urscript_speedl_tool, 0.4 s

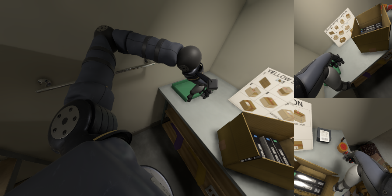R 660 327 8, -14 99 6, 90 15 -41, 90, tips 15 -6 124, 21 99 125, 4 99 125, -13 99 122, -28 100 105. L 233 337 306, 1 100 0, -96 1 -29, 64, tips 15 -7 124, 21 -86 125, 4 -87 125, -13 -86 122, -27 -88 109. Base. Head 48 48. Camera 1388, 0 74 67, 100 0 0

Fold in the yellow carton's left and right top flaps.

speedl(in_tool([-0.004, 0.001, 0.000, 0.00, 0.00, 0.00]), a=5) # right
rq_move(15) # right
set_thumb([0.000, 0.000, 0.000]) # right
set_index([0.000, 0.000, 0.000]) # right
set_middle([0.000, 0.000, 0.000]) # right
set_ring([0.000, 0.000, 0.000]) # right
set_little([0.000, 0.000, 0.000]) # right
speedl(in_tool([0.003, -0.003, 0.000, 0.00, 0.00, 0.00]), a=5) # left
rq_move(86) # left
set_thumb([0.000, 0.000, 0.000]) # left
set_index([0.000, 0.000, 0.000]) # left
set_middle([0.000, 0.000, 0.000]) # left
set_ring([0.000, 0.000, 0.000]) # left
set_little([0.000, 0.000, 0.000]) # left
set_base([-0.018, 0.000, 0.093])
set_head([0.00, 0.00])
